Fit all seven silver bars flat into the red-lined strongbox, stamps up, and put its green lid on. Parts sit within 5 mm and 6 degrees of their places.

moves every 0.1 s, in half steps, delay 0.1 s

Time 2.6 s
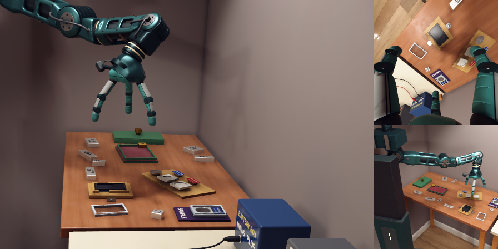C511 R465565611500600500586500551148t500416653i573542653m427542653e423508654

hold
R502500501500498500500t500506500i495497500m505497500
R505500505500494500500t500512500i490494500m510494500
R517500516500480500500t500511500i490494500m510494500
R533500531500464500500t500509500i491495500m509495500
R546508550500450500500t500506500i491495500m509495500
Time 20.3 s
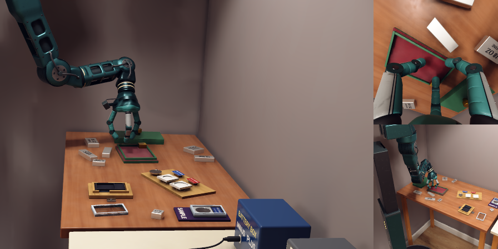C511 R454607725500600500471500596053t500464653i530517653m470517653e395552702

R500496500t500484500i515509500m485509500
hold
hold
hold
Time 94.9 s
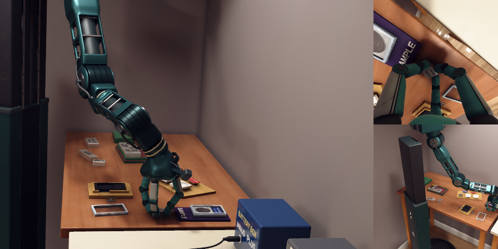C511 R491618581500600500404500472018t500476652i504502651m479512652e441547632

Rt500498499i502501500m498501499
Rt500497500i503502501m497501500
Rt500492500i512507501m493504500
Rt500494501i517510502
Rt500497500i517510501m497502500
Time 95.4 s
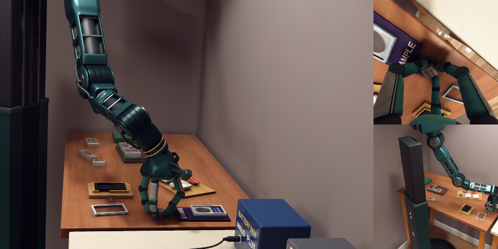C511 R491618581500600500404500472031t500470652i511506651m474515652e441547632

Rt500501500i512507501m500500501
Rm502499500
Rm502499500
hold
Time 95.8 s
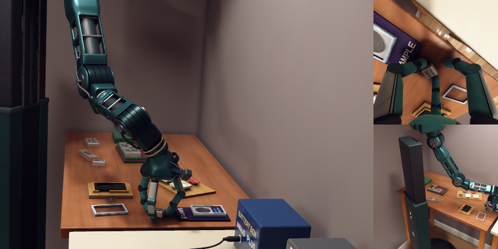C511 R491618581500600500404500472044t500470652i526515652m473515652e441547632

hold
R500498500
R500492500
R500484500
R500476500
R500470500
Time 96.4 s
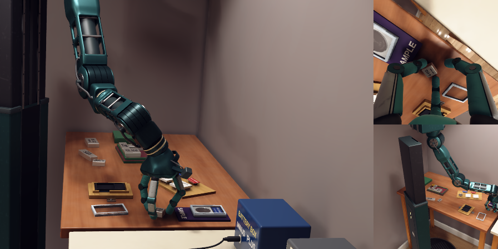C511 R491617581500600500404500472044t500470652i526515652m474515652e441548632

R500472502
R500480502
R500490500
hold
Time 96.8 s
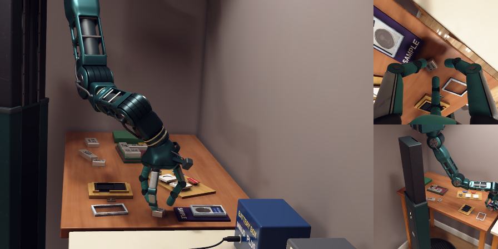C511 R491611581500600500404500472044t500470652i526515652m474515652e440548633

hold
hold
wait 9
R501502504
R500506508
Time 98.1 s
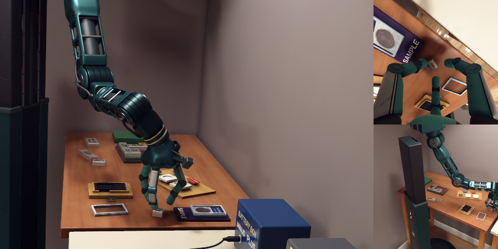C511 R491611581500600500404500472044t500470652i526515652m474515652e440548632

R502512514
R502516516
R503518514
R502520510
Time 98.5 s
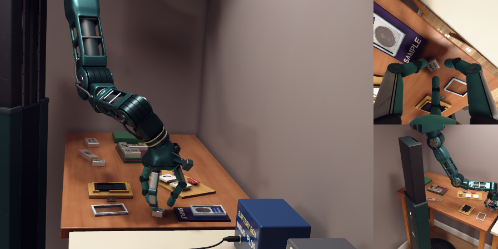C511 R491613583500600500404500472044t500470652i526515652m474515652e440549634

R501520504
R499520502
R500514500
R500508500
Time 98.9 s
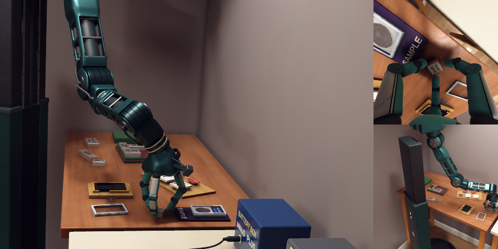C511 R491617584500600500404500472044t500470652i526515652m474515652e440549635

hold
hold
Rt500502500i498499500m502499500
Rt500504500i496498500m504498500
Rt500504500
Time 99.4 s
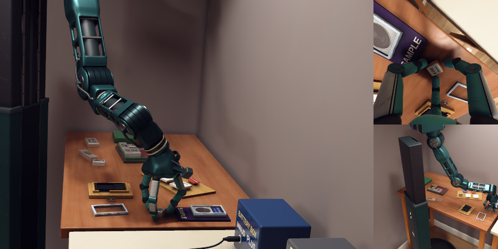C511 R491618584500600500404500472042t500471652i525515652m475515652e440549635

Rt500504500i496498500m504498500
Rt500504500i496498500m504498500
Rt500504500i496498500m504498500
Rt500499500i496497500m504498500
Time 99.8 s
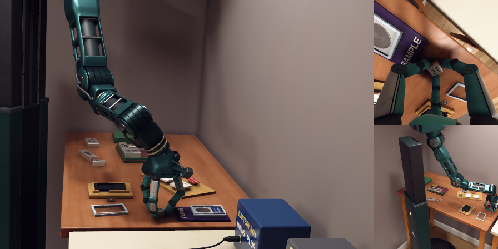C511 R491618584500600500404500472032t500476652i521512652m479512652e440549635

Ri496497500m499500500
Ri496497500
Ri496497500
Ri495497500
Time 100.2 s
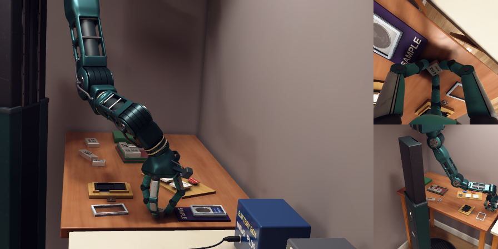C511 R491618584500600500404500472030t500474652i516509653m479512652e440549635

Rt500502499i497498498m504498499
Rt500506498i494496496m508495497
hold
hold
